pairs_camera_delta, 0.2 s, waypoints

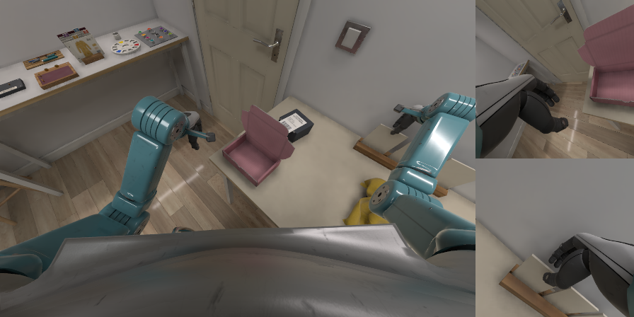R 604 -114 603, 5 45 89, 67 -68 30, 23, tips 15 28 124, 21 65 125, 4 66 125. L -130 -61 511, 0 50 86, 4 86 -50, 38, tips 15 -20 124, 21 -73 125, 4 -74 125. Base. Camera 626, 0 -50 -86

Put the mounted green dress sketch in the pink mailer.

R: position x=+2 y=+10 z=+21 rotation rx=+0.2 ry=+0.7 rz=+0.5 grip=-7 thumb thumb_x=+0 thumb_y=+4 thumb_z=+0 index index_x=+0 index_y=-5 index_z=+0 middle middle_x=+0 middle_y=-4 middle_z=+0 | L: position x=+0 y=+0 z=-1 thumb thumb_x=+0 thumb_y=+0 thumb_z=+0 index index_x=+0 index_y=-1 index_z=+0 middle middle_x=+0 middle_y=+0 middle_z=+0 | base forward=+0 left=+0 turn_left=+0.0
